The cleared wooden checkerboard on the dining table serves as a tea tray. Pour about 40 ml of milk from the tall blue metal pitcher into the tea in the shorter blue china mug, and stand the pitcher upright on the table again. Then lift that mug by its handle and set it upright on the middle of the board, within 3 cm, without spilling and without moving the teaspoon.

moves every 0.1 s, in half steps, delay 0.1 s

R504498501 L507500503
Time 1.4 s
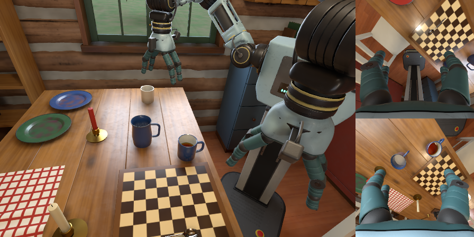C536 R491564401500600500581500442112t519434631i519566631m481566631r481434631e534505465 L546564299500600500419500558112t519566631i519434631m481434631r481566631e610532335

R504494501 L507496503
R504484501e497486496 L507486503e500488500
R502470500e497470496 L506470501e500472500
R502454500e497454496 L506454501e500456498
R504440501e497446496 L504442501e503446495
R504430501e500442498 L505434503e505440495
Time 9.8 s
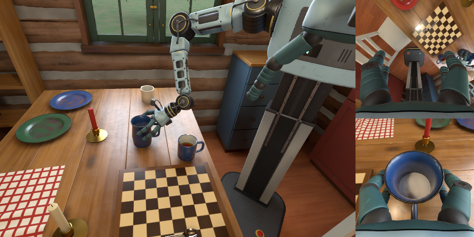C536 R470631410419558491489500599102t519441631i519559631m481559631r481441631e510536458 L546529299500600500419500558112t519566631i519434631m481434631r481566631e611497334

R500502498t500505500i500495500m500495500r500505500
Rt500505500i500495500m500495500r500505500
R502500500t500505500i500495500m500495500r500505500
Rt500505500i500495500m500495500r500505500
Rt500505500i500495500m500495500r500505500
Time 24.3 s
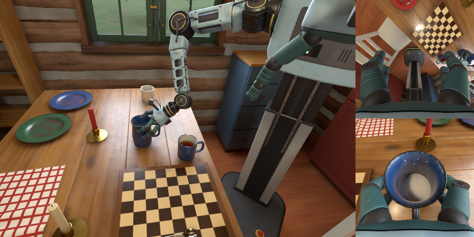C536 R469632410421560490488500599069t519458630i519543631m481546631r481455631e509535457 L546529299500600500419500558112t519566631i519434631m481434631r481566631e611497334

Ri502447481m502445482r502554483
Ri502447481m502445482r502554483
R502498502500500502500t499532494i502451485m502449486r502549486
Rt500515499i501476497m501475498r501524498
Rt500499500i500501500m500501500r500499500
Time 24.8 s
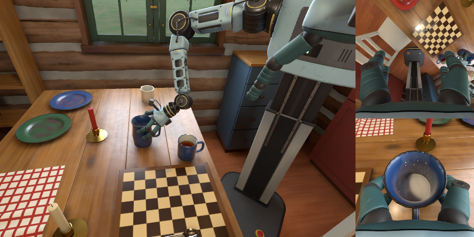C536 R470632410421560491488500599069t519458630i519543631m481546631r481455631e509535457 L546529299500600500419500558112t519566631i519434631m481434631r481566631e611497334

Rt500498500i500503500m500503500r500497500
Rt500496500i500504500m500504500r500496500
Rt500486500i500512500m500512500r500488500
Rt500477499i500519500m500518500r500480499
Rt500483500i500515500m500512500r500486500
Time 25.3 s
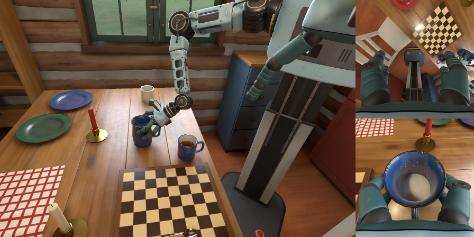C536 R469632410420560491488500599087t519448631i519551631m481554631r481447631e509535457 L546529299500600500419500558112t519566631i519434631m481434631r481566631e611497334

R502498500t500493500r500494500
hold
hold
hold
Rt500501500
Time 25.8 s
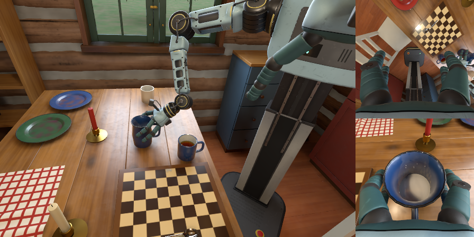C536 R469632410421560491488500599111t519436631i519563631m481563631r481436631e509535457 L546529299500600500419500558112t519566631i519434631m481434631r481566631e611497334

hold
hold
R508492501
R515484503
R531464505
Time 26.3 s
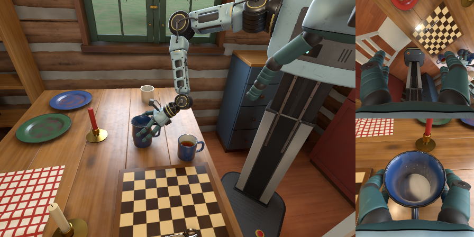C536 R470631410421560491488500599110t519437631i519563631m481563631r481437631e509534457 L546529299500600500419500558112t519566631i519434631m481434631r481566631e611497334

R550442507
R564428507
R568420508
R560432507
R544448506
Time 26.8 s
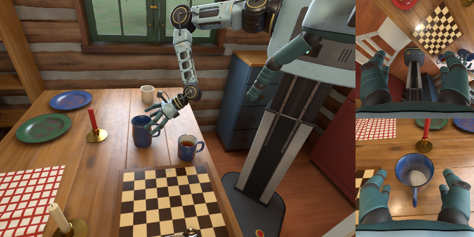C536 R481619411421560491488500599110t519437631i519563631m481563631r481437631e511528466 L546529299500600500419500558112t519566631i519434631m481434631r481566631e611497334

R527470503
hold
hold
hold
hold
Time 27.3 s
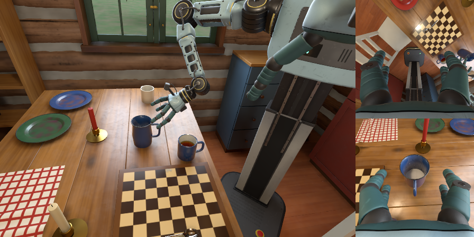C536 R485614412421560491488500599110t519437631i519563631m481563631r481437631e512527468 L546529299500600500419500558112t519566631i519434631m481434631r481566631e611497334

R510496498500500498500t500503500i500497500m500497500r500502500
R520492496501500494500t500513500i500488500m500488500r500512500
R541486491501500486500i500488500m500488500
R564482482502498479500t500512500i500488500m500489500r500511500
R595484475502498477500t500512500i500489500m500489500r500510500
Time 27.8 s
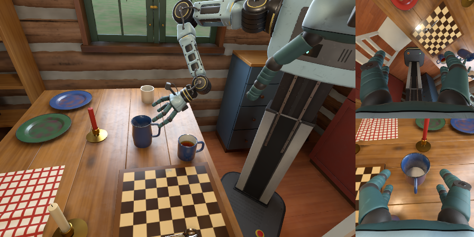C536 R489613411424564491488500599089t519449631i519553631m481553631r481446632e513526469 L546529299500600500419500558112t519566631i519434631m481434631r481566631e611497334

R622492466502496479500t500512500i500489500m500489500r500511500
R642510462502496489500t500512500i500489500m500489500r500511500
R651530459502496500500t500505500i500489500m500489500r500510500e472594379
R649552461499498514500t500504500i500496500m500496500r500504500
R640564463496496525500i500495500m500495500r500504500
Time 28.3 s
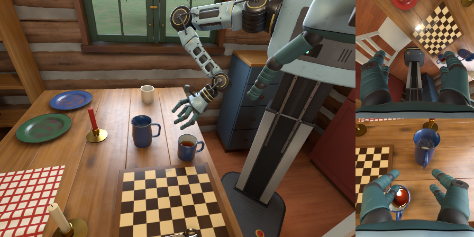C536 R515615403430571490486500599060t519463631i519539631m481539631r481460632e509539452 L546529299500600500419500558112t519566631i519434631m481434631r481566631e611497334

R616562467495496527500t500501500i500500499m500500499r500500499e551642379
R589552474494498525500t500505499i500491499m500491499r500508499e578632470
R566542484496498521500t500501500i500498500m500498500r500503500e595616540
R550538493496500521500e598598568
R540536497498500521500e589574553
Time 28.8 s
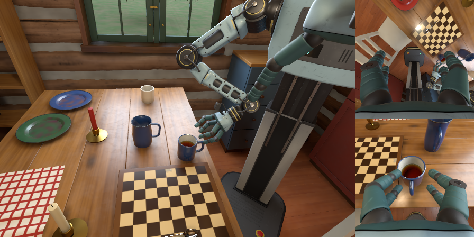C536 R536626396419557487484500599051t519466631i519533631m481533631r481465631e524567443 L546529299500600500419500558112t519566631i519434631m481434631r481566631e610497334

R532530496497498517500t500499500e570554530
R524520496498498513500e545532514
R513510496e523516506
R506504499
hold
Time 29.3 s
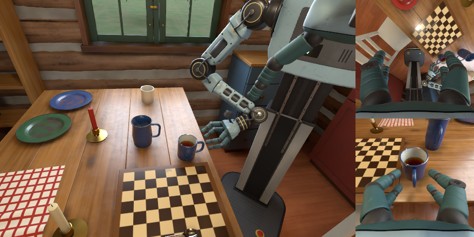C536 R541631396413548486484500599053t519465631i519534631m481535631r481465631e534574447 L546529299500600500419500558112t519566631i519434631m481434631r481566631e611497334

hold
hold
hold
R498510498t500504500i500496500m500496500r500504500
R494522499t500505500i500495500m500495500r500505500
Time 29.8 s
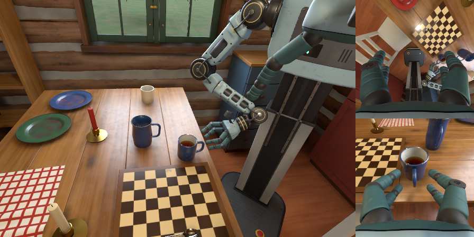C536 R541631396413548486484500599053t519465631i519534631m481535631r481465631e534574447 L546529299500600500419500558112t519566631i519434631m481434631r481566631e610497334

R487542498t500505500i500495500m500495500r500505500
R484554499500498500500t500505500i500495500m500495500r500505500
R484554499t500505500i500495500m500495500r500506500
R487542498t500505500i500495500m500495500r500506500
R494524499t500505500i500495500m500495500r500506500
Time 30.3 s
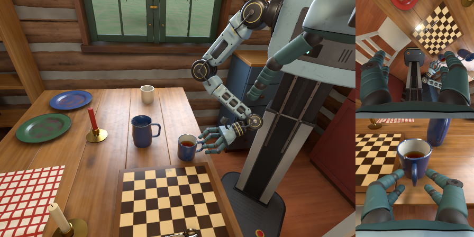C536 R538641395413548485483500599039t519473631i519528631m481528631r481472632e536576446 L546529299500600500419500558112t519566631i519434631m481434631r481566631e610497334

Rt500505500i500495500m500494500r500506500
Rt500505500i500494500m500494500r500506500
Rt500505500i500494500m500494500r500506500
Rt500505500i500494500m500494500r500506500
Rt500505500i500494500m500494500r500506500
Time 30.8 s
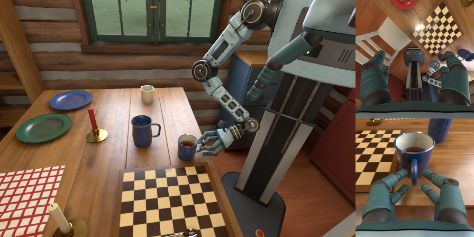C536 R537643395414548485483500599024t519480631i519520631m481520631r481480632e536576446 L546529299500600500419500558112t519566631i519434631m481434631r481566631e610497334

Rt500505500i500494500m500494500r500506500
Rt500505500i500494500m500494500r500506500
Rt500505500i500494500m500494500r500506500
Rt500505500i500494500m500494500r500506500
Rt500505500i500494500m500494500r500506500
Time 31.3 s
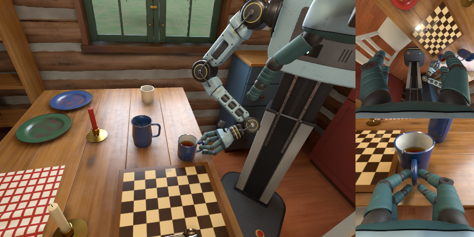C536 R537643395414548485483500599008t519488631i519512631m481512631r481488632e536576446 L546529299500600500419500558112t519566631i519434631m481434631r481566631e610497334

Rt500505500i500494500m500494500r500506500
Rt500505500i500495500m500495500r500505500
Rt500501500i500499499m500498499r500503499
Rt500507496i500488493m500487493r500514492
Rt500516490i500474483m500474483r500527482
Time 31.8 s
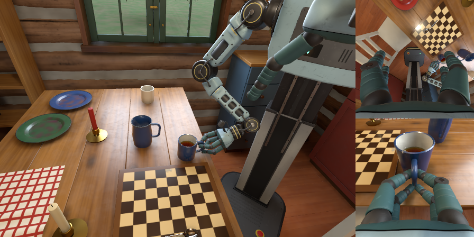C536 R537643395414548485483500599000t519493631i519507631m481507632r481493632e536576446 L546529299500600500419500558112t519566631i519434631m481434631r481566631e610497334

Rt500522486i500466475m500466475r500534474
Rt500518489i500471479m500470478r500531478
Ri500474481
hold
hold
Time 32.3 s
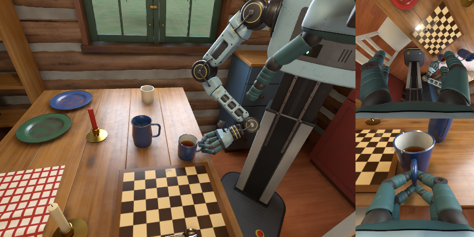C536 R537643395414549485483500599000t519497628i519501629m481505630r481495630e536576446 L546529299500600500419500558112t519566631i519434631m481434631r481566631e610497334

hold
R502492500
R502484498
R501466492
R499452486
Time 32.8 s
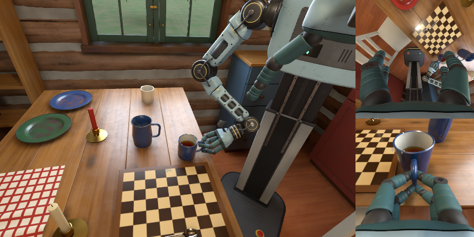C536 R537642395414549485483500599000t519497628i519501629m481505630r481495630e535575446 L546529299500600500419500558112t519566631i519434631m481434631r481566631e610497334

R495446472498498502500t500518489i500472479m500468476r500533475
R490444457499496504500t500517489i500473480m500469477r500532476
R482458434499492504500t500519488i500471477m500466474r500534473
R477472415501490504500t500521485i500468472m500463469r500537468
R471490393500486502500t500523484i500465468m500460465r500540464
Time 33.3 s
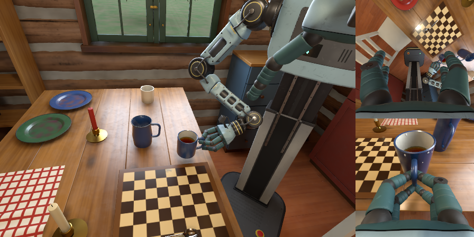C536 R534632386414549483480500598000t519497628i519501628m481505630r481495630e531573443 L546529299500600500419500558112t519566631i519434631m481434631r481566631e610497334

R466498378500484502500
R464504368498482502500t499523484i500462465
R462504365498480502500
R464504368498480502500i500461464
R466504376498482500500
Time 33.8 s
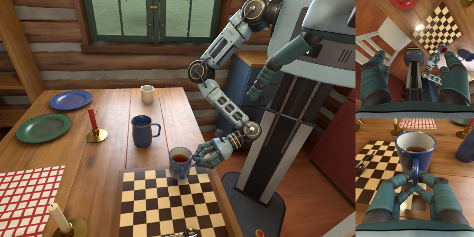C536 R526633360417548473469500595000t519498628i519505631m481505630r481496630e531574429 L546529299500600500419500558112t519566631i519434631m481434631r481566631e610497334

R470504392498484500500
R476502409498486500500i500460463
R484502434
R490500453498492502500
R495498472
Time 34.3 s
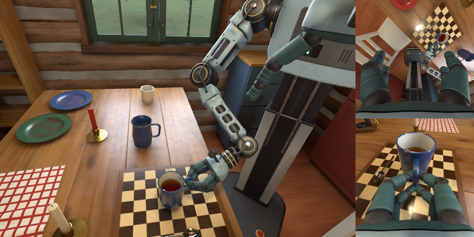C536 R520634339420549466461500592000t519497628i519506631m481505630r481496630e533573418 L546529299500600500419500558112t519566631i519434631m481434631r481566631e610497334

R499496486
hold
R502496500
hold
hold
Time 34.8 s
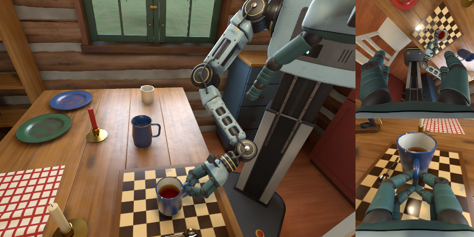C536 R519634336420548464459500591000t519498628i519506631m481505630r481496630e533572417 L546529299500600500419500558112t519566631i519434631m481434631r481566631e610497334

R502502500
R504508499
R504518499
R506522499
R506522499
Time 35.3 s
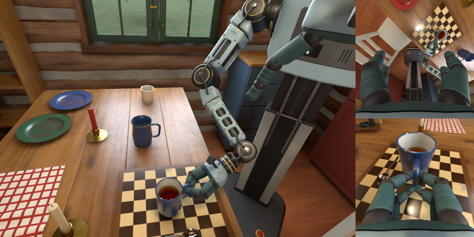C536 R519637336420548464459500591000t519498628i519506631m481505630r481496630e535573416 L546529299500600500419500558112t519566631i519434631m481434631r481566631e610497334

R504518501
hold
hold
hold
hold
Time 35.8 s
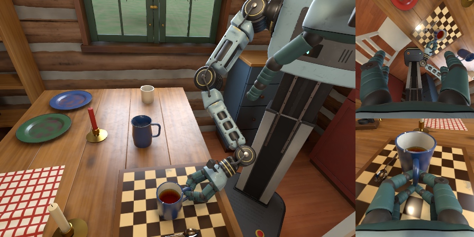C536 R519640336420548464459500591000t519498628i519506631m481505630r481496630e536574415 L546529299500600500419500558112t519566631i519434631m481434631r481566631e610497334

R502500500t500510495i500478485m500478486r500521486
Rt500495503i500502500m500503501r500497501
Rt500482503i500514500m500515501r500485501
Rt499474503i500526501m500526501r500474501
Rt499475501i500524500m500527500r500475500
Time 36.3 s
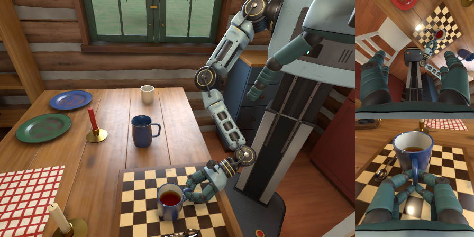C536 R519640336420548464459500591008t519488630i519512631m481511631r481489631e536574415 L546529299500600500419500558112t519566631i519434631m481434631r481566631e610497334

hold
Rt500493500i500508499m500509499
Rm500502500
hold
hold
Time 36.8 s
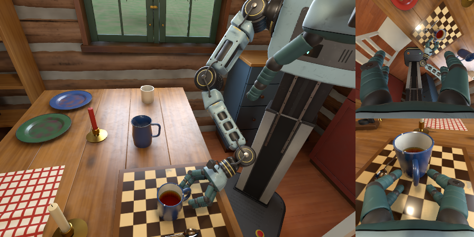C536 R519640336420547464459500591049t518467631i519532631m481533631r481467631e536574415 L546529299500600500419500558112t519566631i519434631m481434631r481566631e610497334

hold
hold
hold
hold
R505494503
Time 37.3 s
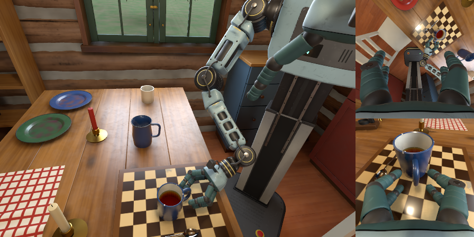C536 R519640336420547464459500591050t518467631i519533631m481533631r481467631e536574415 L546529299500600500419500558112t519566631i519434631m481434631r481566631e610497334

R511488506
R524476512
R540460517
R555440525
R566422531500500500500
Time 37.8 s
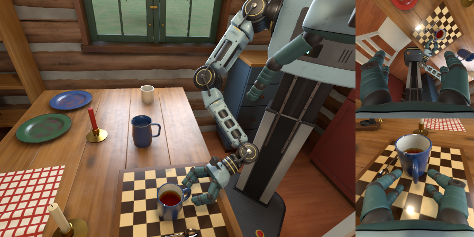C536 R523636338420548464459500591050t518467631i519533631m481533631r481467631e535574418 L546529299500600500419500558112t519566631i519434631m481434631r481566631e610497334

R571414532
R566418531
R555434525
R540452517
R524472510
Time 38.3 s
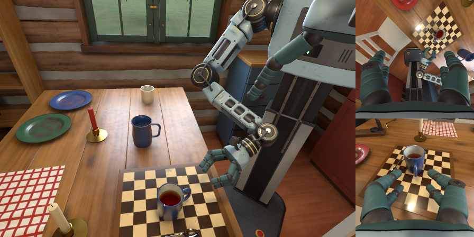C536 R537620344420548463458500591050t518467631i519533631m481533631r481467631e533573420 L546529299500600500419500558112t519566631i519434631m481434631r481566631e610497334

R511486506
hold
hold
hold
hold
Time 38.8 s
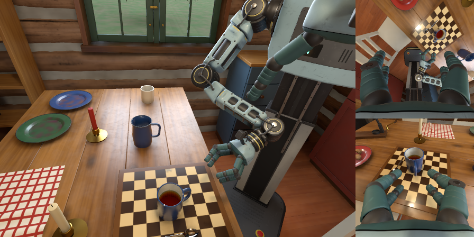C536 R538617345420548464459500591050t518467631i519533631m481533631r481467631e533574420 L546529299500600500419500558112t519566631i519434631m481434631r481566631e610497334

hold
hold
hold
hold
hold
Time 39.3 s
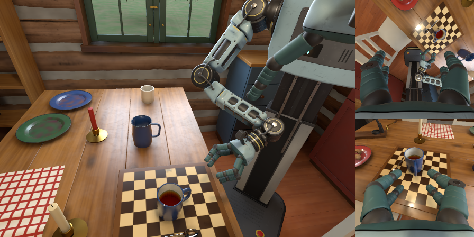C536 R538618345420548464459500591050t518467631i519533631m481533631r481467631e533574420 L546529299500600500419500558112t519566631i519434631m481434631r481566631e610497334

hold
hold
hold
hold
hold
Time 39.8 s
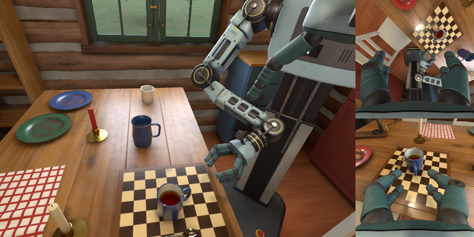C536 R538618345420548464459500591050t518467631i519533631m481533631r481467631e533574420 L546529299500600500419500558112t519566631i519434631m481434631r481566631e610497334

hold
hold
hold
hold
hold
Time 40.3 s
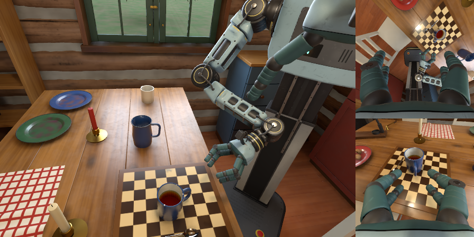C536 R538618345420548464459500591050t518467631i519533631m481533631r481467631e533574420 L546529299500600500419500558112t519566631i519434631m481434631r481566631e610497334

done
